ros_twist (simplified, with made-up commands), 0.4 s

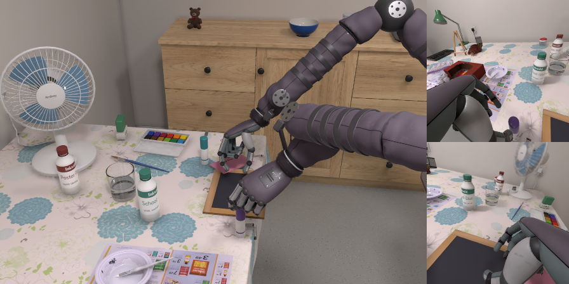R 717 -153 58, 2 43 -90, 100 -5 0, 22, tips 16 14 140, 15 68 141, 7 35 80, -9 33 70, -22 31 62. L 663 89 129, 30 -32 -90, -73 -69 0, 27, tips 15 -12 140, 15 -72 141, 7 -35 80, -9 -32 70, -22 -32 62. Camera 586 896 785, 16 -84 -52, -99 -17 -2

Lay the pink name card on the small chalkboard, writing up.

right_twist: {linear: {x: 0.010, y: -0.098, z: 0.003}, angular: {x: 0.08, y: 0.02, z: -0.62}}
right_gripper: {position: 0.056}
right_thumb: {thumb_x: 0.000, thumb_y: -0.027, thumb_z: -0.001}
right_index: {index_x: 0.000, index_y: 0.041, index_z: -0.002}
right_middle: {middle_x: 0.000, middle_y: 0.000, middle_z: 0.000}
right_ring: {ring_x: 0.000, ring_y: 0.000, ring_z: 0.000}
right_little: {little_x: 0.000, little_y: 0.000, little_z: 0.000}
left_twist: {linear: {x: 0.000, y: 0.000, z: 0.000}, angular: {x: 0.00, y: 0.00, z: 0.00}}
left_gripper: {position: 0.027}
left_thumb: {thumb_x: 0.000, thumb_y: 0.000, thumb_z: 0.000}
left_index: {index_x: 0.000, index_y: 0.000, index_z: 0.000}
left_middle: {middle_x: 0.000, middle_y: 0.000, middle_z: 0.000}
left_ring: {ring_x: 0.000, ring_y: 0.000, ring_z: 0.000}
left_little: {little_x: 0.000, little_y: 0.000, little_z: 0.000}
